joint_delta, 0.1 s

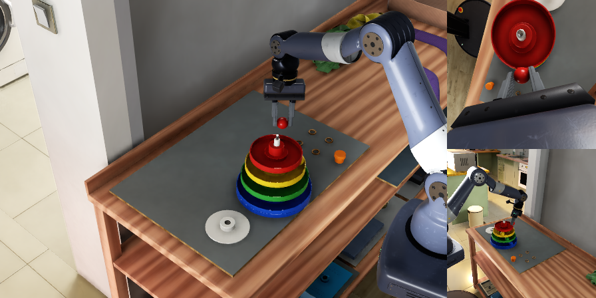R joints 22 48 64 9 78 38, 549 -159 211, -11 21 -97, 89 46 0, 33. Torso joints 524. Base. Camera 63 1135 1280, 35 -67 -65, -89 -46 0

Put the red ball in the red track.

R462502497488492491498
